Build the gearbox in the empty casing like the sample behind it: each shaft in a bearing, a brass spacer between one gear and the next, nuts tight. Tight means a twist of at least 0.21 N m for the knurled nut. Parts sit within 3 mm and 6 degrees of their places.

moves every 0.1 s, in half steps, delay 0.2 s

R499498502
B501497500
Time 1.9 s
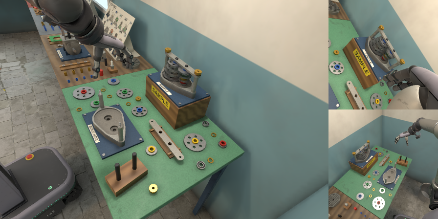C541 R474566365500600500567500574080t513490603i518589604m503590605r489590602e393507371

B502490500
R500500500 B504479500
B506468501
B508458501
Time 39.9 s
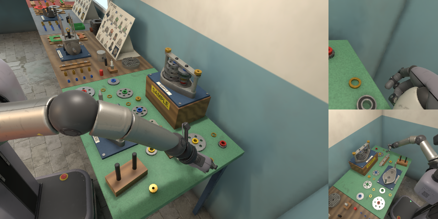C541 R554647347519589542590502456029t513511591i513568591m505536562r492534555e466565319

R506524519
R507536523498500501500
R506540519
R502534512
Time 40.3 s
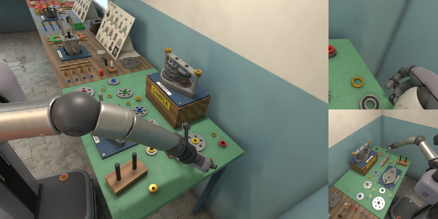C541 R555651349519589541590502456029t513511591i513568591m505536562r492534555e467568321

R500526506
R499516502
hold
hold
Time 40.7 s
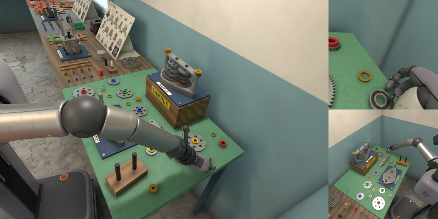C541 R555656351519589541590502456029t513511591i513568591m505536562r492534555e468573324

hold
Rt500503500i500496500
Rt500505500i500495500
hold
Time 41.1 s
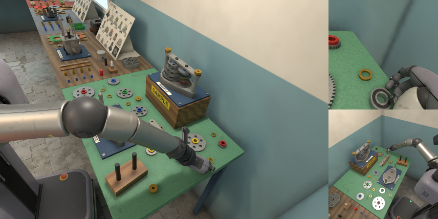C541 R555656351519589541590502456028t513511591i513567591m505536562r492534555e468573324

Rt501504500i501495500
Ri501495500
Ri501495500
Rt500502500i500495500
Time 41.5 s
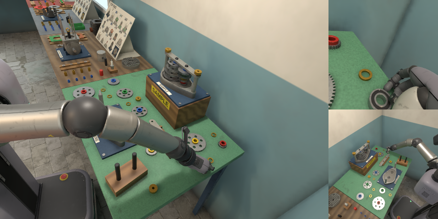C541 R555656351519589541590502456020t514516591i514561592m505536562r492534555e468573324

Rt499500499i500498499
Rt500503499i501496498m500500498r500500498
R498498501t500502499i501497498
Rt500504499i500495499m500500497r500500498
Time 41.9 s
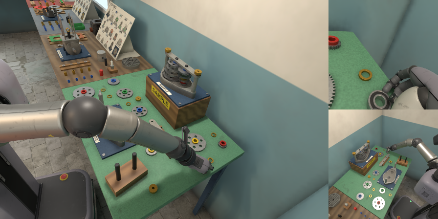C541 R555656351519589541590502456019t514516590i514559591m505536562r492534555e468573324

Rt500504499i500494499r500500498
Rt500505499m500500498r500500498
Rt500506498i501493498m500500497r500500498
Ri501492497r500500498
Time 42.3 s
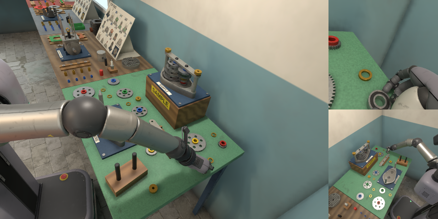C541 R555656351519589541590502456018t514517591i514559592m505536559r492534552e468573324

Rt500507498m500500497r500500498
Rt500508497i502491496r500500498
Ri502490496m500501498r500501498
Rt500509497i502489496
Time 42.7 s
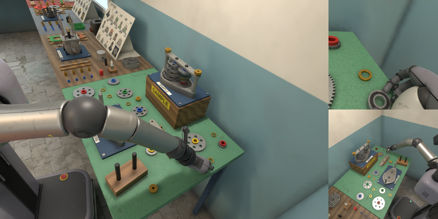C541 R555656351519589541590502456018t514517591i514559592m505536556r492534550e468573324

Rt500510497
Rt500510496i502488495r500501499
R499492502t500511496
R499480502t500512496i502487495
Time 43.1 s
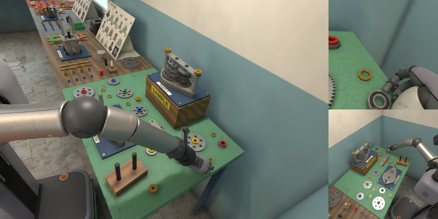C541 R555656351519589541590502456018t514517591i514559592m505537555r492535548e468573324

R499456502i502486494m500500499
R494434502t500508497i501490496r500500499
R479418506t500506497i501492497m500501498e477436486
R462414513e469420495
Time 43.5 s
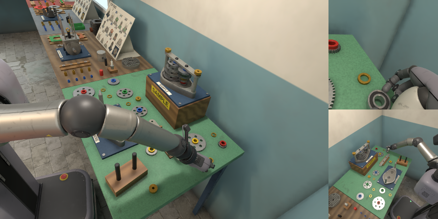C541 R555651351519589541590502456018t514517591i515559592m505537554r492536548e467569322

R453426518i501492497
R455446516t500508497i501491496
R467470510t500509496i501489495
Rt500506498i501492497
